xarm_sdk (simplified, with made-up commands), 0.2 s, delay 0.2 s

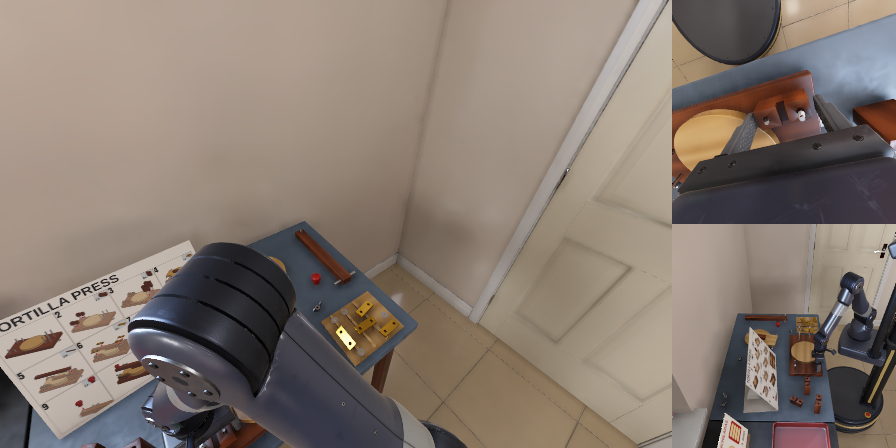R 245 340 863, -1 0 -100, -40 92 0, 82. Base. Camera 24 134 1566, 76 -20 -61, -25 -97 0
arm.set_servo_cartesian([245.4, 340.3, 862.8, -179.9, -0.5, -156.7])
arm.set_gripper_position(632)
base.move(0.0, 0.0, 0.0)

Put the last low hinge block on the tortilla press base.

arm.set_servo_cartesian([251.8, 394.1, 911.3, -179.9, -0.4, -144.6])
arm.set_gripper_position(656)
base.move(0.2, -0.2, 0.0)
